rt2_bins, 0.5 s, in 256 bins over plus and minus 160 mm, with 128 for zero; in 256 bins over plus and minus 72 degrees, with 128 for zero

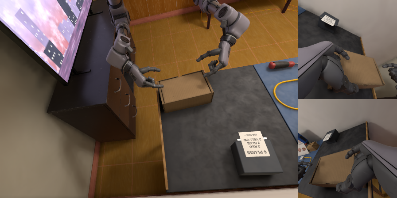R 365 -105 140, -3 88 -47, 96 -10 -25, 48, tips 14 3 124, 24 89 126, 5 44 74, -11 41 65, -27 37 59. L 366 102 141, -3 -89 -46, -96 -10 25, 48, tips 14 -4 125, 24 -90 126, 5 -44 74, -11 -40 66, -27 -37 59. Base. Camera 831 -104 700, -55 -10 -83, 14 97 -20

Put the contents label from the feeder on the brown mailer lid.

0 128 128 128 128 128 128 126 128 128 128 128 128 128 128 128 128 128 128 128 128 128 128 128 128 128 128 128 128 127 128 128 128 128 128 128 128 128 128 128 128 128 128 128 128 187 139 122
